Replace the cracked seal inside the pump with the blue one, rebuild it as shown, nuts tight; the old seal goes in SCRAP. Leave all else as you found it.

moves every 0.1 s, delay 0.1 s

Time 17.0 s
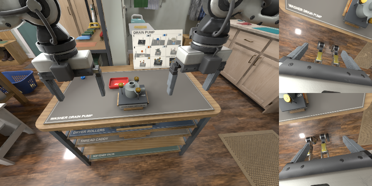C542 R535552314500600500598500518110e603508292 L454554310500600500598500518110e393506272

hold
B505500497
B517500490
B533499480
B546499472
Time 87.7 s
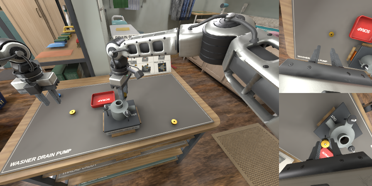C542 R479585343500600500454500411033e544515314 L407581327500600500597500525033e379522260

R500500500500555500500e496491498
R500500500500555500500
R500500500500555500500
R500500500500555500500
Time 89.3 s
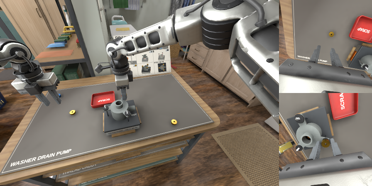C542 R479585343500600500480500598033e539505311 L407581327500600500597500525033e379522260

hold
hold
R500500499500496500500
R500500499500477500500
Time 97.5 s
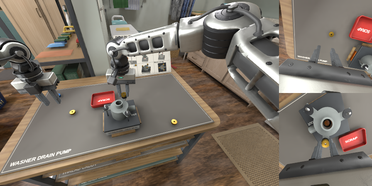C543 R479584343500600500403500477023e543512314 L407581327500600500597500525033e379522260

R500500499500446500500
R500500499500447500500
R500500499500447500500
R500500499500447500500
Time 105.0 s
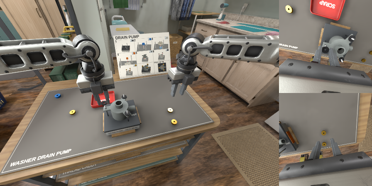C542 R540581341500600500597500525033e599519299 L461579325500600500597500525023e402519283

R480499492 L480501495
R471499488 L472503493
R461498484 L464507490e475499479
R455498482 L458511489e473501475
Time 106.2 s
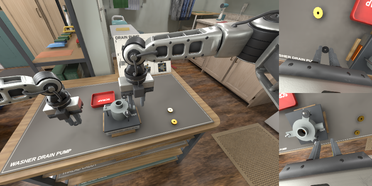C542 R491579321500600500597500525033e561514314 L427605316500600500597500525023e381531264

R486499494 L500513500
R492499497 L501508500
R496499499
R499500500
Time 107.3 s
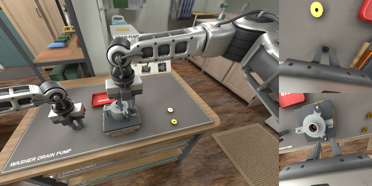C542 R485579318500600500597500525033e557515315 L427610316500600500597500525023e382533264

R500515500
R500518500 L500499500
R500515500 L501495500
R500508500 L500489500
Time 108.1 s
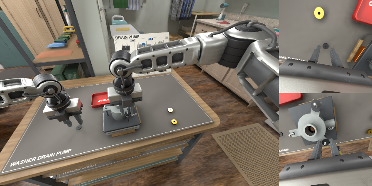C542 R485587318500600500597500525023e556518315 L426599316500600501597500525034e379527261

L481458495
R500499500500500500495 L474467494
R500495500 L473480493
R500490500 L478490494
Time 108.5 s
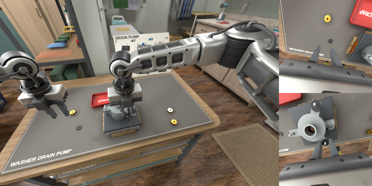C542 R485587318500600500597500525023e556518315 L417582314500600501597500525034e375522253

R501485500 L485497496
R500483500 L491499498
R500486500
R500492500
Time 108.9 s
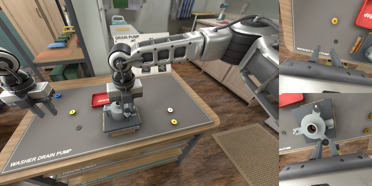C542 R485580319500600500597500525023e557515315 L411581312500600500597500525034e374522250

R500497500
R500499500
hold
hold
R505500502 L505500502
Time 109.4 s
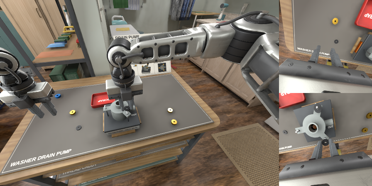C542 R485579318500600500597500525023e557515315 L411581312500600500597500525034e374522250

R511500504 L511500505
R522500507 L521499510
R532501510e529498495 L531499514
R542504514e537500492 L540499518
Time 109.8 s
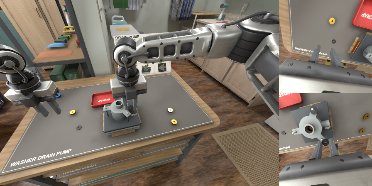C542 R492579321500600500597500525023e566515314 L418581315500600500597500525034e378522258

R547508515499500499500e541505490 L546498521
R548515515e541509488 L549498522
R546522515e537511487 L549498522
R540531513 L549499522500500500500
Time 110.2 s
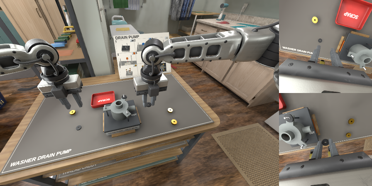C542 R512584327500600500597500525023e583518309 L438580324500600500597500525034e390520274

R533538511 L549498522e539494532
R523542508 L548498522
R514542505 L548498522
R507536502 L546499521
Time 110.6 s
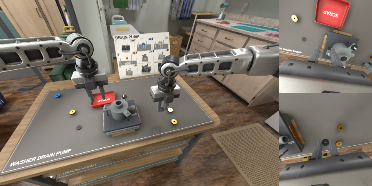C542 R525600331500600499597500525023e589526306 L459579334500600500597500525034e408519287

R503526501 L543499520
R500516500 L535499515
R499509500 L525499511
L514499507
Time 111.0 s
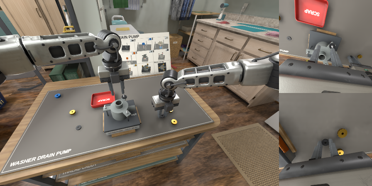C542 R526610332500600499597500525023e588530307 L476578341500600500597500525034e424520293

L508500504
hold
hold
hold
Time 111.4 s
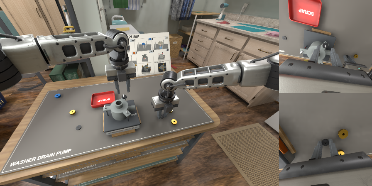C542 R526611332501600500597500525023e588530307 L479578343500600500597500525034e426520294

hold
hold
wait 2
R500501500500500500511 L500504500
L501510500
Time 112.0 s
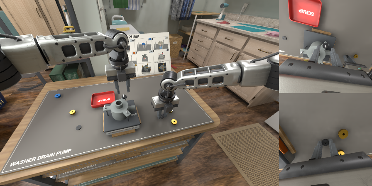C542 R526611332501600500597500525024e588530307 L479578343500600500597500525034e426520294

L501516500
R500499500 L500518501
R500495500 L500514500
R500488500 L500508500
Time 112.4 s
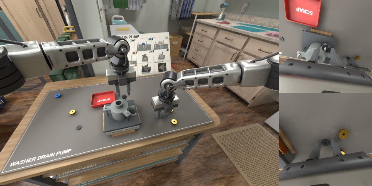C542 R526610332501600499597500525034e588530307 L479585343500600500597500525034e426524294

R501477500
R502467501 L500501500500500500485
R506458502e510479493
R512454503e513478490
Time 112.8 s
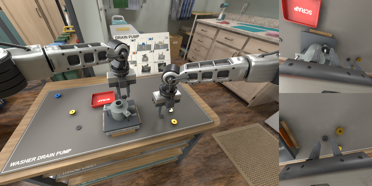C542 R527599332500600500597500525034e591524305 L479586343500600500597500525023e426524294

R520458505500500500500e518482486
R526466506500500500516 L500499500500500500495
R527479506 L500495500
R523490506 L500490500
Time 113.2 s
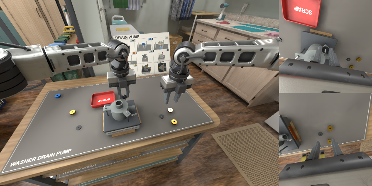C542 R536582334500600500597500525050e599518298 L479586343500600500597500525023e426524294

R516496505500500500500 L500485500
R508499503 L500483500
R503500501 L500486500
L500492500
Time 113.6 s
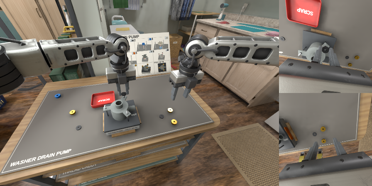C542 R542581336500600500597500525050e602519296 L479580343500600500597500525023e426521294

hold
L500499500
hold
hold
R495500500 L496500497
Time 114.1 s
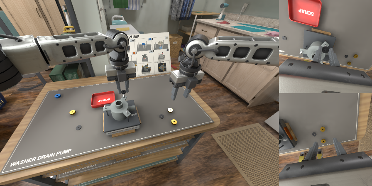C542 R542581336500600500597500525050e602519296 L479579343500600500597500525023e426520294

R487500499 L491500493
R474499497 L482500486
R463499496 L474500479
R453498495e466492522 L467500473
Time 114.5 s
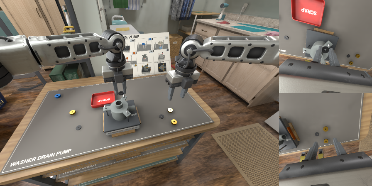C542 R534581335500600500597500525050e595518302 L474578338500600500597500525023e416519291

R447498494 L462500469
R445498494 L460500467
R445498494 L459501467e458496471
R445498494 L459504467
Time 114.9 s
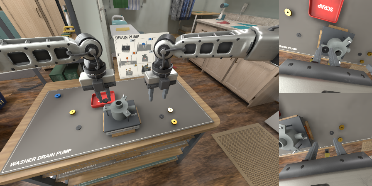C542 R511580333500600500597500525050e576515311 L457578325500600501597500525023e397518280

R445498494 L460507467
R446498495 L461514468
R449498495 L464521471
R459499496e462497501 L470531475
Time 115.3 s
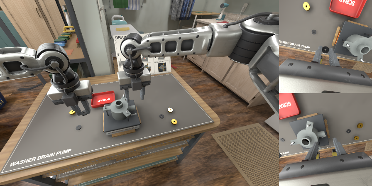C542 R487579330500600500597500525050e555516315 L440583311500600500597500525023e382521265

R470499497e472497499 L476539480
R482499499 L484543486
R491500499 L490542492
R497500500 L495534496
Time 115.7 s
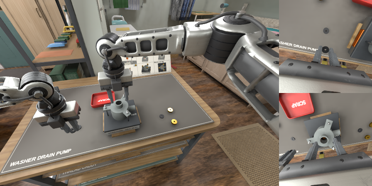C542 R476578329500600500597500525050e546515315 L431600303500600500597500525023e378529258

L498525499
L500516500
R500500500 L500509500
Le501497502
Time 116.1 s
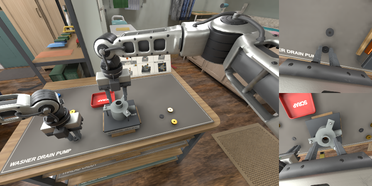C542 R475578329500600500597500525050e545515315 L430610303500600500597500525023e378532258

hold
hold
hold
hold
hold
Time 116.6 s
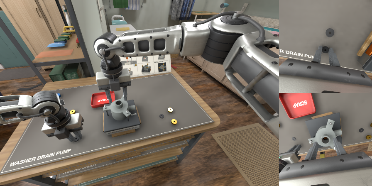C542 R475578329500600500597500525050e545515315 L430610303500600500597500525023e378531259

R500505500 L500500500500500500511
R500510500
R500515500
R500516500
R500513500 L500495500
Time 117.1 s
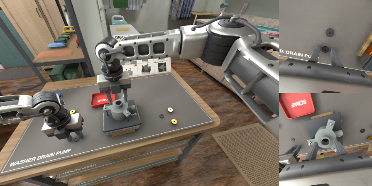C542 R475583329500600500597500525050e545518315 L430610303500600500597500525034e378531259

R500508500 L500489500
L499478500
R500501500500500500460 L498468500
R500500500500500500460 L494458499
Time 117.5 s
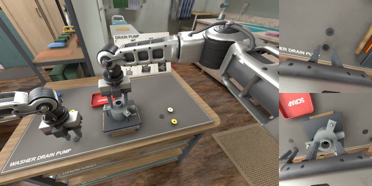C542 R475586329500600500597500525044e545519315 L430603303500600500597500525034e377528257

R500500500500500500467 L488454497
L480458495
R500499500 L474467493500500500494
R500495500 L474480493
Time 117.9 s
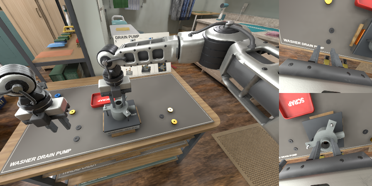C542 R475586329500600500597500525033e545519315 L423584301500600501597500525033e373522248

R500489500 L478490494
R500480500 L485497496
R500473500 L491499498
R500470500
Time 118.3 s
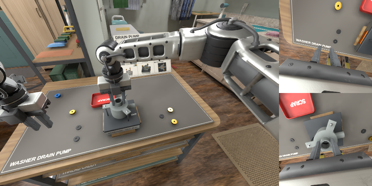C542 R475580329500600500597500525033e546515315 L415580299500600501597500525028e371523241

R500470500
R500473500
R500477500
R500484500
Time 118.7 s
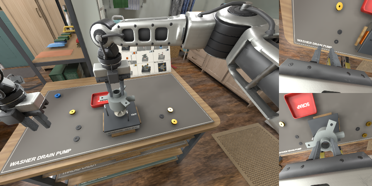C542 R475568329500600500597500525033e546510314 L415580299500600500597500525028e371523241

R500491500
hold
hold
hold
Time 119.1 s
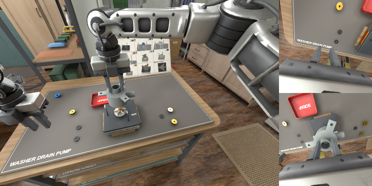C542 R475564329500600500597500525033e546509313 L415580299500600500597500525028e371523241

R504499503 L505500502
R510499507 L511500506
R520498514 L522499511e509492524
R530498521 L532497516
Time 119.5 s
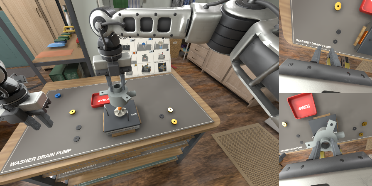C542 R478564331500600500597500525033e550509314 L418580301500600500597500525028e373521247

R538497527 L541496520
R543497530 L547497523
R545498531 L549497524
R545502531 L549497524e534493543
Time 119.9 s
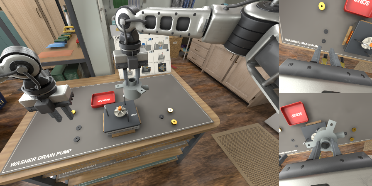C542 R495563343500600500597500525033e563511313 L436580310500600500597500525028e383519266

R542511530 L549496524e536493539
R539522527 L549496525e540496537
R532534522 L549497524e541499533
R524543517 L547498523e543498529
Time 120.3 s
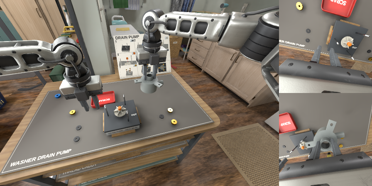C542 R513570355500600500597500525033e572516313 L458578320500600500597500525028e400517282

R515548511 L541500520
R508547506e502518501 L533503517
R503538503 L520509510
R501527501 L508513504
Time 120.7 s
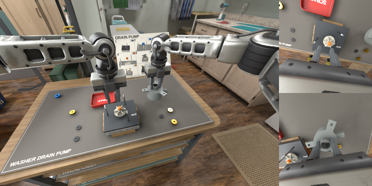C542 R519590359500600500597500525033e572525313 L474578328500600500597500525028e414518290

R500516500 L501512501
R500509500 L500508501
hold
hold
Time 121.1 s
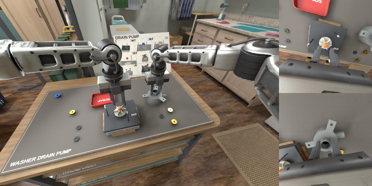C542 R519597360500600500597500525033e572527313 L475583329500600500597500525028e415520290

hold
hold
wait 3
R500500499500500500517 L500505499
L500511499
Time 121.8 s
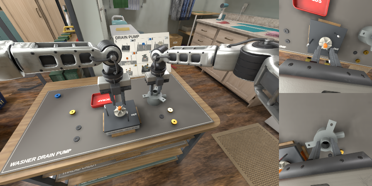C542 R519597360500600500597500525048e572527313 L475583329500600500597500525028e415520290

R500500500 L500517500
L500519501
R500496500 L500515500
R500491500 L500509500
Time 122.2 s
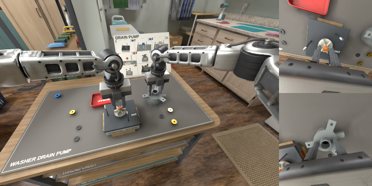C542 R519596359500600500597500525050e572527313 L475591329500600500597500525028e415524291

R500482500 L500504500
R501475500 L500501500500500500472
R508473500
R517476501
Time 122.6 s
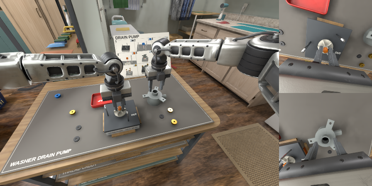C542 R520587360500600500597500525050e574522313 L475592329500600500597500525015e415524291

R526482501
R530488501 L500499500
R527494501 L500495500
R520498501500500500478 L500490500
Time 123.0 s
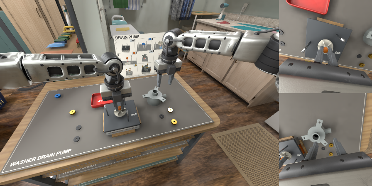C543 R532581360500600500597500525050e583520309 L475591329500600500597500525015e415524291

R512499500 L500481500
R507500500 L500477500
R503500500 L500477500
L500481500
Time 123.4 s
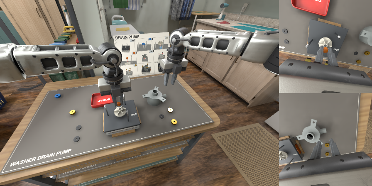C542 R535581360500600500597500525028e585520308 L475582329500600500597500525015e415520290

L500487500
L500492500
hold
hold
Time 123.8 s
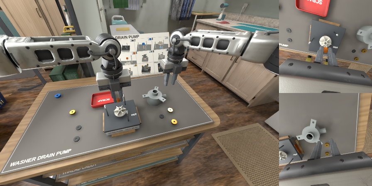C542 R535581360500600500597500525028e585520308 L475578329500600500597500525015e415518290

hold
R496500498 L495500500
R490499495 L488500500
R481498490 L477500499
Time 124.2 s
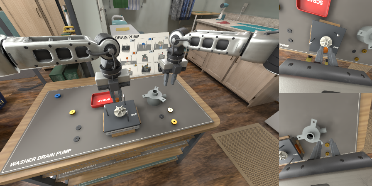C542 R533581359500600500597500525028e584520308 L473578329500600500597500525015e413518289

R472498486 L466500499
R463498481e484493506 L456500500
R458497478 L450501500499500500500
R455497477 L448502499e468500477
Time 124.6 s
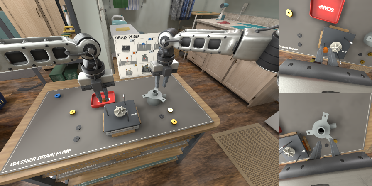C542 R519580351500600500597500525028e578518311 L455578329500600500597500525015e400519282

R455497476 L448504499e471501477
R455496476 L450512499e474507478
R455496477 L454522499e478511480
R454497477 L462533500e485514486
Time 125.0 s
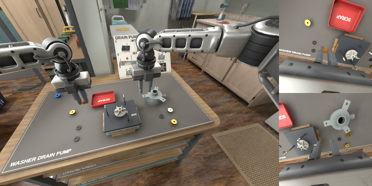C542 R499578341500600500597500525028e565516314 L433584328500600500597500525015e388521272

R455497477 L470541500
R458498478 L480545500
R462500480 L489544500
R471504485 L496535500
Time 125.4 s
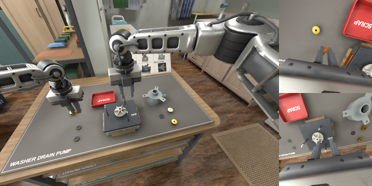C542 R481577332500600500597500525028e550516315 L424602328500600499597500525015e386529270

R480509490 L499526500
R490513495 L500516501
R497515498 L500509500
R500513500
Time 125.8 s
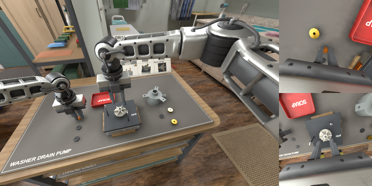C542 R475582329500600500597500525028e545518315 L423610328500600500597500525015e387533271

R501508500
R500503500
hold
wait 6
R500505501 L500500500500500500513
